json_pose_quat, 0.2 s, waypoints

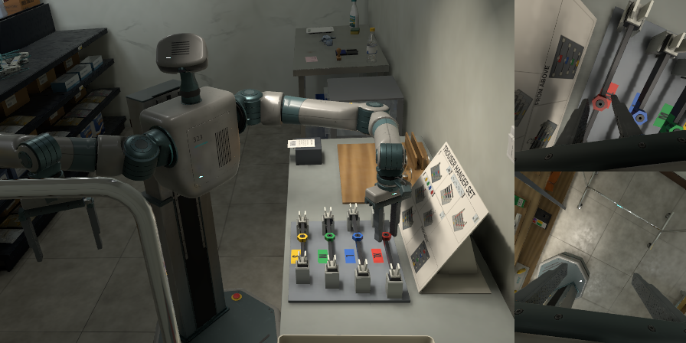R 220 -567 283, 0 0 -100, -54 -84 0, 128. L 664 170 91, -1 0 -100, -38 -92 1, 44. Base. Camera 1255 -946 974, -62 63 -47, 74 67 -8
{"right": {"position": [0.220, -0.567, 0.283], "rotation": [0.001, 0.960, -0.280, 0.000], "gripper": 0.128}, "left": {"position": [0.664, 0.170, 0.091], "rotation": [0.003, 0.981, -0.194, -0.002], "gripper": 0.044}, "base": [0.000, 0.000, 0.000]}

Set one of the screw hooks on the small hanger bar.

{"right": {"position": [0.220, -0.566, 0.283], "rotation": [0.002, 0.960, -0.280, 0.000]}, "left": {"position": [0.660, 0.176, 0.114], "rotation": [0.002, 0.980, -0.197, 0.000]}}
